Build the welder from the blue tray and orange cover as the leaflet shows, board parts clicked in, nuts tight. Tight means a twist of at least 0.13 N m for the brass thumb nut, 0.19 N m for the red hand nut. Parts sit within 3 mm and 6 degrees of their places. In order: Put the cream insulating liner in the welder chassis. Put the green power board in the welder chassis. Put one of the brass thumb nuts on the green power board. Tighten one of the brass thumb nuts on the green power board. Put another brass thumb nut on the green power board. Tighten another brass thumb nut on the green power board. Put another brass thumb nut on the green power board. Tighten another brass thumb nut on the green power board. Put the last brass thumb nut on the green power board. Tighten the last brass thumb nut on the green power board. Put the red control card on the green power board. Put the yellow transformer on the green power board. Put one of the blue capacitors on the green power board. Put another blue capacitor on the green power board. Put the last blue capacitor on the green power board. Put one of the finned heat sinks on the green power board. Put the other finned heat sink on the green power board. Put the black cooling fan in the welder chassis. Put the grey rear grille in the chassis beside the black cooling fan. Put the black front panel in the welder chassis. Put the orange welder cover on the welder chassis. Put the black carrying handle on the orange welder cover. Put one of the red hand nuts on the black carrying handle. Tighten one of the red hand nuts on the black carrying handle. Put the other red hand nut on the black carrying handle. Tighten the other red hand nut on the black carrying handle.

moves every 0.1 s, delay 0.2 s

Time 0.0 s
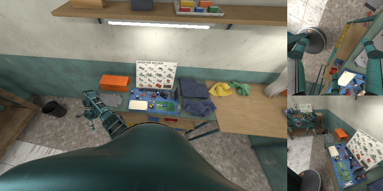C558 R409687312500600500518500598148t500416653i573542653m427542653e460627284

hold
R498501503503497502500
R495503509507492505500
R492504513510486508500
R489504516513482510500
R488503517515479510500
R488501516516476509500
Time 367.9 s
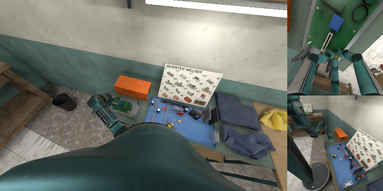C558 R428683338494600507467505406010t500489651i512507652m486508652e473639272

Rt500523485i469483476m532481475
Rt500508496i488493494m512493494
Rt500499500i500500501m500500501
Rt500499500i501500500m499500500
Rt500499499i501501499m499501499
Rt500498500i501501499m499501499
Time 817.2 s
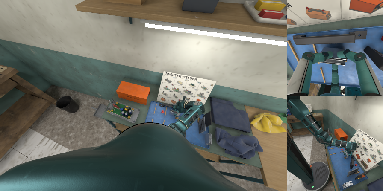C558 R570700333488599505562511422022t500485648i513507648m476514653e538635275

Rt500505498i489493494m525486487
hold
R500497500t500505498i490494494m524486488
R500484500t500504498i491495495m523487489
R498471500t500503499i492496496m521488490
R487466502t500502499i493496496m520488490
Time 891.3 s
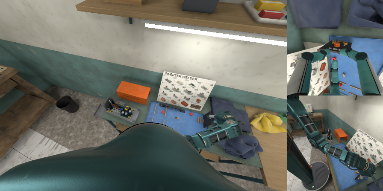C558 R631678311509594533430529435031t500476653i521512653m479512653e550633260

R500515500
R500511500
R500506500500500500500
hold
hold
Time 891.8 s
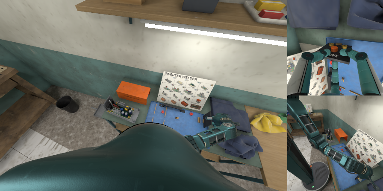C558 R632686311509594534430530435031t500476653i521512653m479512653e552632260

Rt500504500i497499500m503498500
Rt500509500i493496500m508495500
Rt500513500i489494500m511494500
Rt500504498i495497498m506496497
Rt500515492i481489489m519489488
Rt500525484i470483476m532482474
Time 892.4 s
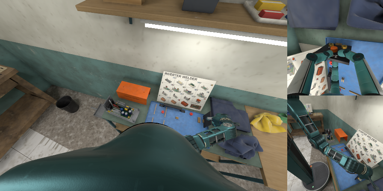C558 R632686311509594533430530435014t500486653i514508653m487508654e552632260

Rt500531479i464479467m538478465
Rt500526482i469482470
hold
Ri470483471
hold
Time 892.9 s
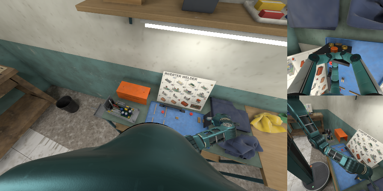C558 R631687311509594533430529435002t500494648i506503648m487507652e552632260

hold
hold
hold
R500498500
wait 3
R500497500
R500490500e500491500
R499482500e500482500
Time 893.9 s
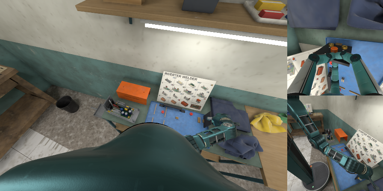C558 R632686311509594533430529435002t500494648i506503648m487507652e552632260

R499476500e500478500
R499476499e500479500
R499478500e500479500
R500483500e501479500
R500492500
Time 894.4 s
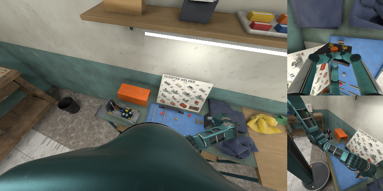C558 R632685311509594533430530435002t500494648i506503648m487507652e552633260

hold
hold
hold
hold
R496499500500494500500
R492499500500488500500
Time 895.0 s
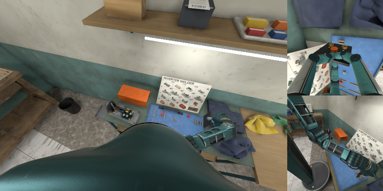C558 R631686311509594533430530435002t500494648i506503648m487507652e551632260

R490500500500483499500
R489501500500479499500
R487502500501475499500
R486502499501472497500
R486502499502472494500
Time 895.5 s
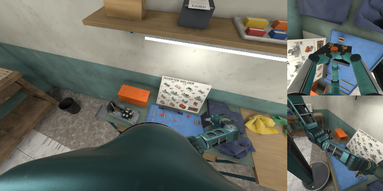C558 R627687311501594534449530420002t500494648i506503648m487507652e554630259

R486501500504473491500
R485501500504473488500
R484501499503473487500
R484502499501473488500
R485501501500473488500
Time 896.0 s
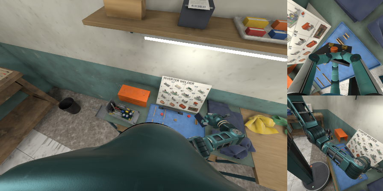C558 R619688311496593537500537407002t500494648i506503648m487507652e559627258

R486501502498473488500
R485501503497473488500
R485500504497474487500
R485500505497474487500
R486499506496474486500
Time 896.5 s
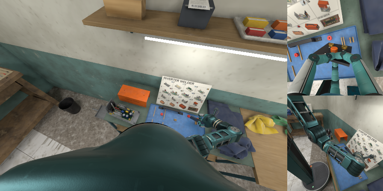C558 R611689312500594535555530422002t500494648i506503648m487507652e558626260

R487500507496475485500
R487500508496476484500
R488499508496477483500
R488500509495478482500
R488500509494478481500
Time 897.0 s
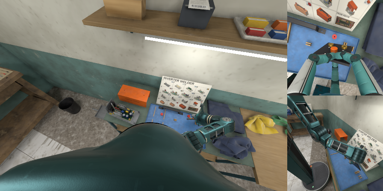C558 R604689315511594531590504457002t500494648i506503648m487507652e552630264

R488499509494479481500
R489499510493479481500
R489500510491479482500
R488500510489479482500
R487500511488479483500
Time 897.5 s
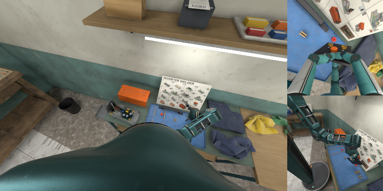C558 R599689319529591531596471494002t500494648i506503648m487507652e541637268

R487499511487480484500
R486499511487480484500
R484499512486479485500
R482500512485479486500
R480499512485479486500
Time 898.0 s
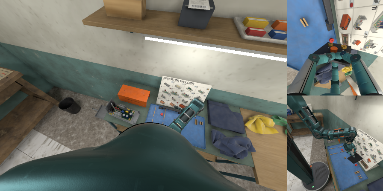C558 R592689326548583527571445543002t500494648i506503648m487507652e530640271

R478499511484479487500
R476499511484478488500
R473498510485478488500
R471498508485478489500
R470498505484477490500
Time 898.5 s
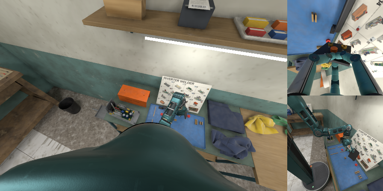C558 R580689332558578526531450581002t500494648i506503648m487508652e520642274

R470497504484477490500
R469497503484477491500
R469497502484477493500
R469497501484477494500
R469497500484476494500
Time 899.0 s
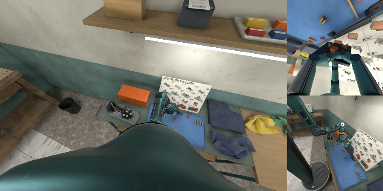C558 R564687335560574529483476596002t500494648i506503648m487508652e509645271

R468496500485475495500
R467496499485475496500
R466497499486475496500
R466497499486475497500
R464497498487474497500
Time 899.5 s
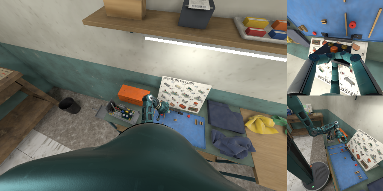C558 R546686335553578533440507579002t500494648i506503648m487508652e503647264

R463497498488473497500
R463497497488473498500
R462497497488474498500
R461497496488473498500
R462497494489473499500
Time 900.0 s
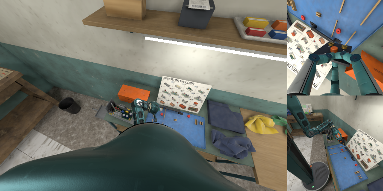C558 R526684334540584536411527536002t500494648i506503648m487508652e500649255

R462498493489473499500
R462498491489473499500
R461497488490472499500
R461497486492473500500
R464497485495478500500
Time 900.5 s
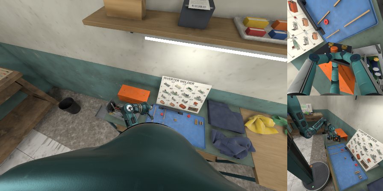C558 R504683330525591533407532481002t500494648i506503648m487508652e500649249

R469498485497484500500
R475498487498489501500
R482499490499493501500
R490499495
hold
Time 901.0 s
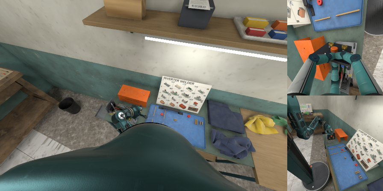C558 R486682323515594532421530447002t500494648i506503648m487508652e503649244

hold
hold
hold
hold
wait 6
R500501500
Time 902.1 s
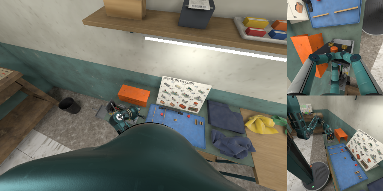C558 R483682321513594532423529443002t500494648i506503648m487508652e503649244

hold
R500500499
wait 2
R500501500500498500500
R501503501500497501500
R501504501501497501500
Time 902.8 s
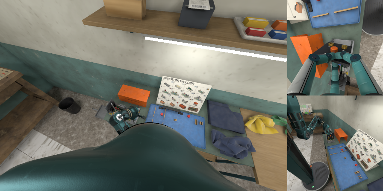C558 R483682321513594532423529443002t500494648i506503648m487508652e503649243

R501504500501497501500
R501504500500497502500
R501503500500497502500
R500502500
hold
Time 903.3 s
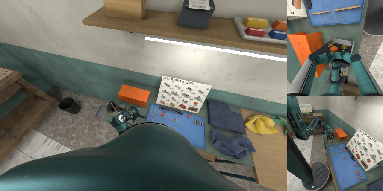C558 R483684321509594533426528439002t500494648i506503648m487508652e505649241

hold
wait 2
R500500500
R500501501501500500500
R500502501
R500504500
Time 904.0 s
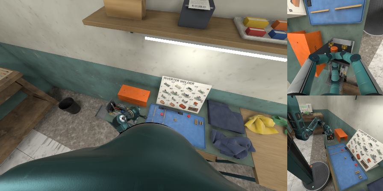C558 R483685321507594533427527438002t500494648i506503648m487508652e505649240

R500505500
R500505500
R500504500
R500504500
R500505500
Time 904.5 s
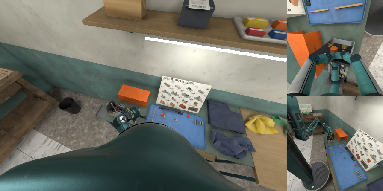C558 R483688322508594533427528438002t500494648i506503648m487508652e505649240

R500505500
R500505500
R500505500
R500504500
R500504500
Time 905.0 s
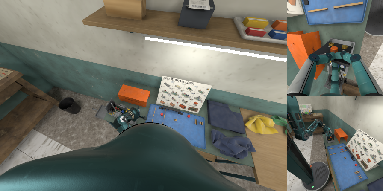C558 R483691322508594533427528438002t500494648i506503648m487508652e506649240

R500505500
R500505500
R500504500
R500504500
R500505500
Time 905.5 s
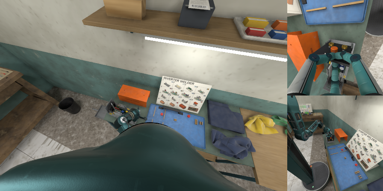C558 R483694322508594533427528438002t500494648i506503648m487508652e506649239

R500505500
R500505500
R500504500
R500504500
R500505500
